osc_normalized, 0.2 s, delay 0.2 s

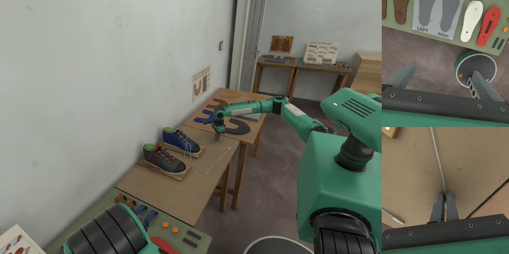R 602 -465 12, 0 1 -100, 67 -74 0, 5. L 456 532 368, 0 0 -100, 0 -100 0, 110. Base. Camera 314 599 817, 35 -76 -54, -91 -41 -2

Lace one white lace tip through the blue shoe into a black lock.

[-0.054, -0.052, 0.138, 0.000, -0.004, -0.042, 1.00, 0.000, 0.000, 0.000, 0.000, 0.000, 0.000, -1.00, 0.000, 0.000, 0.000]
